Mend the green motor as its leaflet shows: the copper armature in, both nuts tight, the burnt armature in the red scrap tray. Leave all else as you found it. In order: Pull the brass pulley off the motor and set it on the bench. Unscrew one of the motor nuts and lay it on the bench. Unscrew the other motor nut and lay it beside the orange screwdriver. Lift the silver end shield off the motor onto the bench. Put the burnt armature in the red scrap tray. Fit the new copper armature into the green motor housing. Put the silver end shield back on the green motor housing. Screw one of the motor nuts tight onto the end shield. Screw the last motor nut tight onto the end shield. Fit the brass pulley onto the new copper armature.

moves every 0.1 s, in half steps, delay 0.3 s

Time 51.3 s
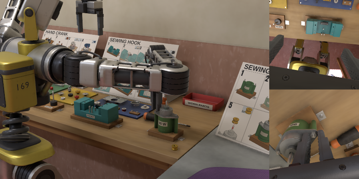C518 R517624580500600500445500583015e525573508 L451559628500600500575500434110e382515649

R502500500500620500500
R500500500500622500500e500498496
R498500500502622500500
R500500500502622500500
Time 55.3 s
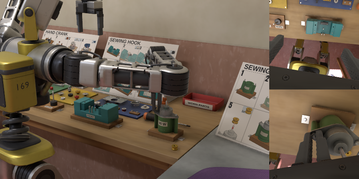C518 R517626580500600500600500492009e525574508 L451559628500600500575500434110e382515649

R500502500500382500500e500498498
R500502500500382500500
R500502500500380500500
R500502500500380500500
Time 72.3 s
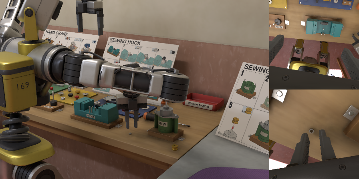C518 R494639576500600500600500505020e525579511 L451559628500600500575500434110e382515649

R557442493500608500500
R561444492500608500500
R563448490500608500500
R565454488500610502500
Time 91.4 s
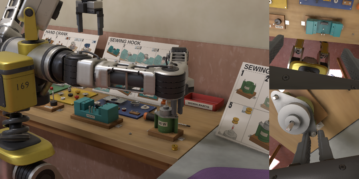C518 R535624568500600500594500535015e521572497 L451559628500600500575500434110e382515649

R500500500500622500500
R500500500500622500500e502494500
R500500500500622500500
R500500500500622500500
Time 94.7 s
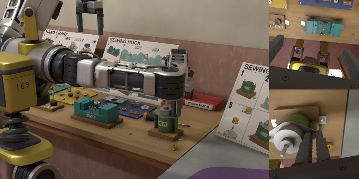C518 R535626568500600500595500468009e521573497 L451559628500600500575500434110e382515649

R500500500500382500500e502494500
R500500500500380500500
R500500500500380500500
R500500500500382500500
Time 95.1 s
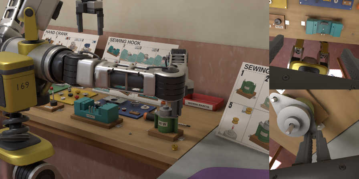C518 R535626568500600500585500552009e521573497 L451559628500600500575500434110e382515649

R500500500500382500500
R500500500500382500500
R500500500500380498500
R500500500500380498500
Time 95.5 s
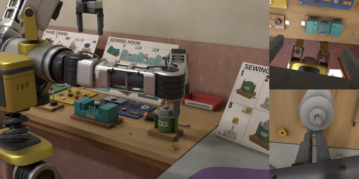C518 R535625568500600500515500599009e521573497 L451559628500600500575500434110e382515649

R500500500498390500510e502494500
R500500500498430500506
hold
R500502500500496500500
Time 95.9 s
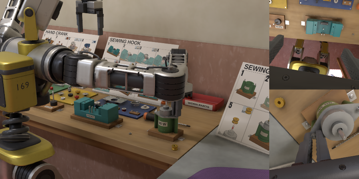C518 R535625568500600501434500575009e521573497 L451559628500600500575500434110e382515649

R500500500500504500500
R500494500500526500500
R500490498500556500500
R502492498500586500500
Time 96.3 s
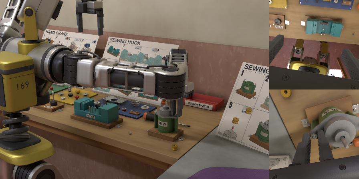C518 R535626568500600500420500560015e521572497 L451559628500600500575500434110e382515649

R502496498500608500500
R502500500500618500500
R500500500502622500500
R500500500502622500500
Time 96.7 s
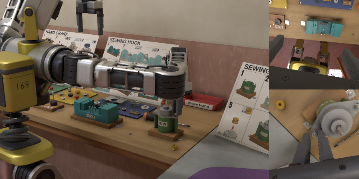C518 R535624568500600500456500590015e521572497 L451559628500600500575500434110e382515649

R500500500500622500500e500496498
R500500500500622500500
R500500500500622500500
R500500500500620500500
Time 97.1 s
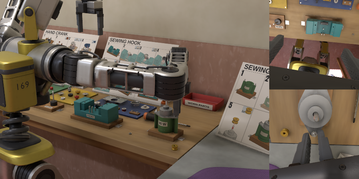C518 R535624568500600500542500591015e521573497 L451559628500600500575500434110e382515649

R500500500500620500500
R500500500500622500500
R500500500502622500500
R500500500502622500500e500494498
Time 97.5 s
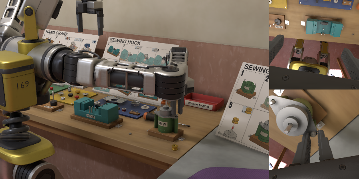C518 R535624568500600500597500525015e521573497 L451559628500600500575500434110e382515649

R500500500500622500500
R500500500500622500500
R500500500500620500500
R500500500500620500500
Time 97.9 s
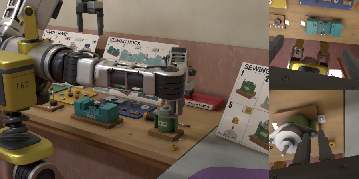C518 R535624568500600500580500440015e521572497 L451559628500600500575500434110e382515649

R500500500500622500500
R500500500500622500500
R500500500500622500500e500494500 Le500502500
R498500502502622500500
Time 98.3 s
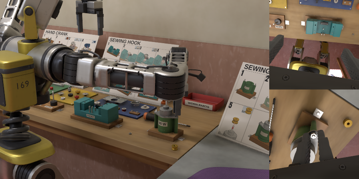C518 R535624568501600500504500400015e521573497 L451559628500600500575500434110e382515649

R498502502502614500500
R498506500500582502500
R500508502500546500500
R500506502500518500500
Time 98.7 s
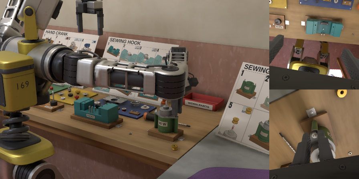C518 R535624568501600500425501434015e521572497 L451559628500600500575500434110e382515649

R500504500500504500485
hold
R500502500500500500500
hold
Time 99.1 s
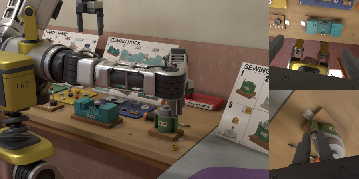C518 R535625568500600500408500460015e521573497 L451559628500600500575500434110e382515649

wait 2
R500502500500452500500
R500500500500406500500
R500500500500386500500
R500500500500384500500
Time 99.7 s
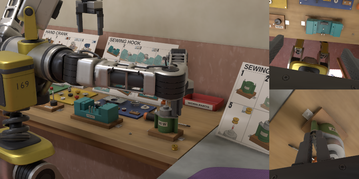C518 R535625568500600500408500460009e521573497 L451559628500600500575500434110e382515649

R500500500500384498500
R500500500500384498500e500496498
R500500500500384500500
R500500500500384500500
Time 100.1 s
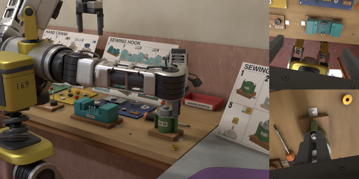C518 R535625568500600500461500408009e521573497 L451559628500600500575500434110e382515649

R500500500500384500500
R500500500500384500500
R500500500500384500500
R500500500500384500500
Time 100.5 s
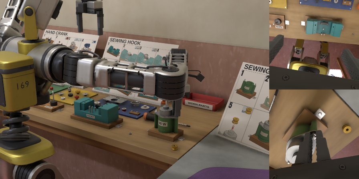C518 R535625568500600500543500410009e521573497 L451559628500600500575500434110e382515649

R500500502500384500500e502494500
R500500502500384500500
R500500502500384500500
R500500500500384500500
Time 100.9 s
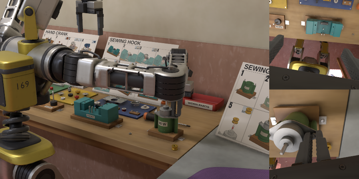C518 R535625568500600500596500473009e521573497 L451559628500600500575500434110e382515649

R500500500500384500500
R500500500500384500500
R500500502500384500500
R500500502500384500500
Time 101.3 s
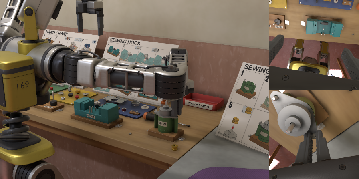C518 R535625568500600500584500555009e521573497 L451559628500600500575500434110e382515649

R500500500500382500500e500494498
R500498500500382500500
R500496500500384500500
R500498500500392500500
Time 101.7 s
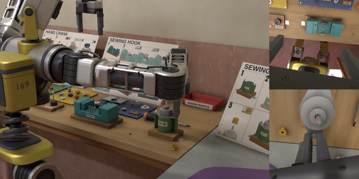C518 R535625568500600500514500599009e521573497 L451559628500600500575500434110e382515649

R500498500500432500500
R500500500500474500500
hold
hold
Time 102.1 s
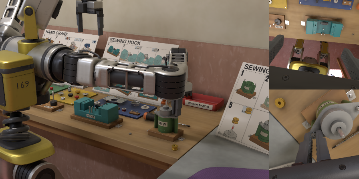C518 R535625568500600500436500577009e521572497 L451559628500600500575500434110e382515649

R500488500
R504478502500506500500
R523484514500538500500
R544500528500572500500
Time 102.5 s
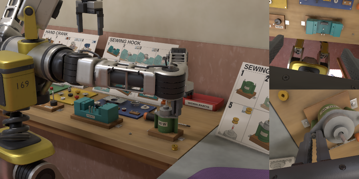C518 R535625568500600500427500569009e521572497 L451559628500600500575500434110e382515649

R553522537500588500500e518502544
R555538537500594500500
R551548533500596500500
R546558528500596500500
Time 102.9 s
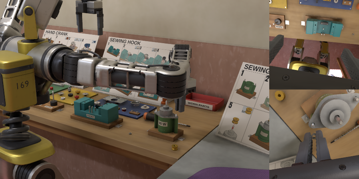C518 R539622571500600500448500586009e523573501 L451559628500600500575500434110e382515649

R538566526500596498500
R530568521500592498500
R519566512500566498500
R510558505502538498500
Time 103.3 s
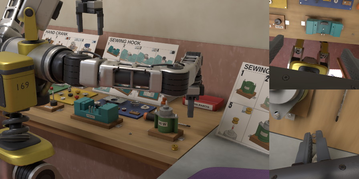C518 R550632578499600500515500599009e526575510 L451559628500600500575500434110e382515649

R504538502502516498500
R500518502500506500511
hold
hold
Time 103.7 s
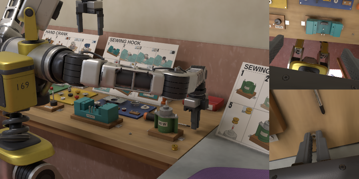C518 R555646581500600500561500579009e526580515 L451559628500600500575500434110e382515649

hold
hold
hold
R500490500
R500476500500506500503
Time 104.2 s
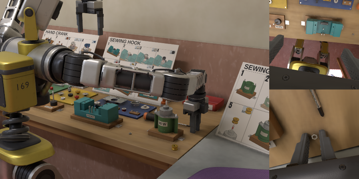C518 R555648581500600500563500578020e526581516 L451559628500600500575500434110e382515649

R492438497500540500500
R480402494500578500504
R463382490502602500500e498460474
R445386487500610500504e497460472
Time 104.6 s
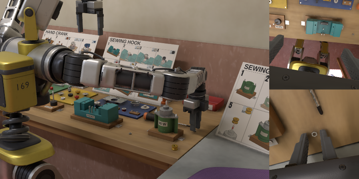C518 R555644581500600500567500574023e526580516 L451559628500600500575500434110e382515649

R427398481500610502500
R414414478500608502503
R406448477500598502500
R408486477500582502500
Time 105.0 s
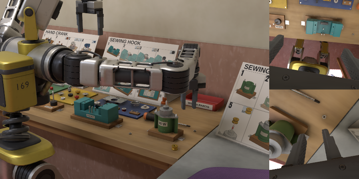C518 R546620579501600500599499510031e526573510 L451559628500600500575500434110e382515649

R439524484500550502500
R476550494498520502500
R496542500
R500518502
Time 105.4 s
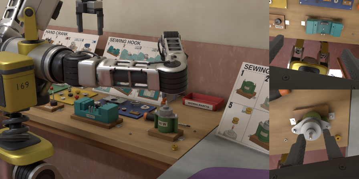C518 R527612574501600501585499447034e524570504 L451559628500600500575500434110e382515649

hold
hold
R500508500
R498514500
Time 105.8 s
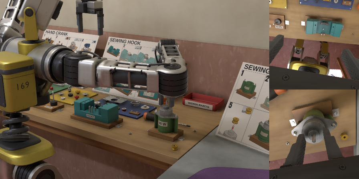C518 R526618574501600500583499444034e523572502 L451559628500600500575500434110e382515649

R498514500
R500508500
hold
hold
